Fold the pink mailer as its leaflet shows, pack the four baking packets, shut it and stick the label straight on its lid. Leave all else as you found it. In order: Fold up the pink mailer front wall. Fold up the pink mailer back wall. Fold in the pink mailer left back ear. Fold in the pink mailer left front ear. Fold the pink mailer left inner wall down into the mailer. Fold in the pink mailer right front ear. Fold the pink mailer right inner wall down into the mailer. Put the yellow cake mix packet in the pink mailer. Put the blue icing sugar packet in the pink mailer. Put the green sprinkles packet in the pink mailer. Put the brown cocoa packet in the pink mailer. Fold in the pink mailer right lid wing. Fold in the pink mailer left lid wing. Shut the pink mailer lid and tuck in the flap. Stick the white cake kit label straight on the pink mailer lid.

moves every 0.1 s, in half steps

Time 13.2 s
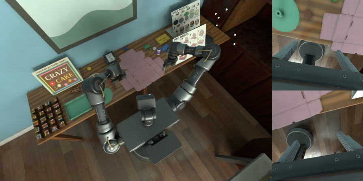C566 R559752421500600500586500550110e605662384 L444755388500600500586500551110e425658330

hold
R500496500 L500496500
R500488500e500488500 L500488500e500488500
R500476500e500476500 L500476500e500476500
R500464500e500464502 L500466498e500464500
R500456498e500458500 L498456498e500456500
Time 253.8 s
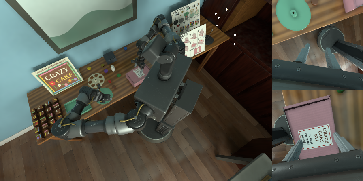C566 R483773432477596487443498582088e535681485 L422747342513597522599487497044e393667271

R445402463488508488500e421430489
R440406461488508488500e420428483
R440408461488508488500
R446416465491506489500
R465442477493504492500
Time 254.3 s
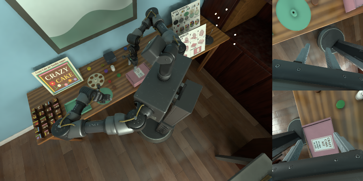C566 R470750423485597479449510585088e518664481 L422747342513597522599487497044e393667270

R485476490
hold
hold
hold
hold
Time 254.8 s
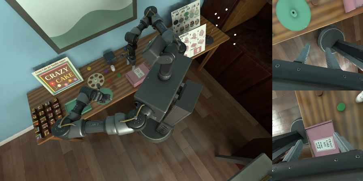C566 R468747421486597478450512585088e516662480 L422747342513597522599487497044e393667270

hold
hold
hold
hold
hold
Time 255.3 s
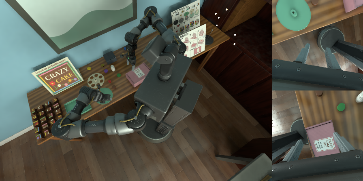C566 R468747421486597478450512585088e516662480 L422747342513597522599487497044e393667270

hold
hold
hold
hold
hold
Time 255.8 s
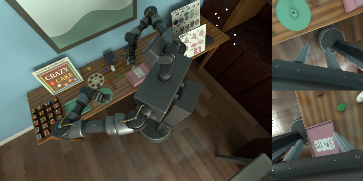C566 R468747421486597478450512585088e516662480 L422747342513597522599487497044e393667270

done
